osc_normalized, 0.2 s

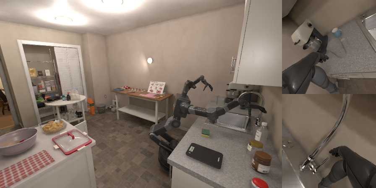R 714 -327 254, 46 2 -89, 88 3 46, 96, tips 15 -12 123, 21 106 124, 4 106 125, -13 107 122, -28 104 102. L 460 401 318, 0 0 -100, -100 0 0, 96, tips 15 12 123, 21 -106 124, 4 -106 125, -13 -107 122, -28 -104 102. Base. Camera -133 -1670 763, -23 94 -25, 97 23 -2

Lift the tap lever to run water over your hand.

[0.057, -0.006, -0.155, 0.000, 0.000, 0.000, -1.00, 0.000, 0.000, 0.000, 0.000, 0.000, 0.000, 0.000, 0.000, 0.000, 0.000, 0.000, 0.000, 0.000, 0.000, 0.000, 0.000, 0.000, 0.000, 0.000, 0.000, 0.000, -1.00, 0.000, 0.000, 0.000, 0.000, 0.000, 0.000, 0.000, 0.000, 0.000, 0.000, 0.000, 0.000, 0.000, 0.000, 0.000, 0.000, 0.000, 0.000]
